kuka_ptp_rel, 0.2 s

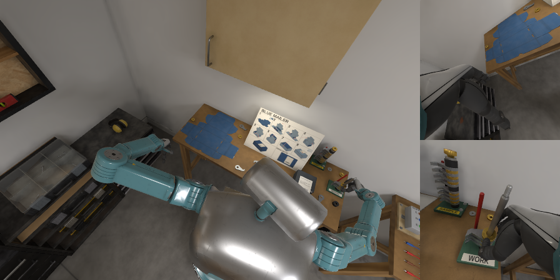R joints 38 48 -19 47 78 -44 -1, 568 -530 68, 18 40 -90, 91 -41 0, 16, tips 18 25 107, 18 67 108, 6 45 63. L joints 32 121 -64 122 78 -26 38, 285 526 192, -17 -4 -98, -95 -26 17, 96, tips 15 12 123, 21 -106 124, 4 -106 125. Torso joints 374. Base. Camera -151 118 1149, 54 18 -82, 37 -93 4

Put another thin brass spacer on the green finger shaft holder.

R: PTP_REL {A1 0.03, A2 -0.04, A3 -0.02, A4 -0.06, A5 0.00, A6 0.03, A7 -0.03}
R: GRIP(1.0)
R: SET_thumb({thumb_x 0.0, thumb_y -1.0, thumb_z 0.0})
R: SET_index({index_x 0.0, index_y 2.0, index_z 1.0})
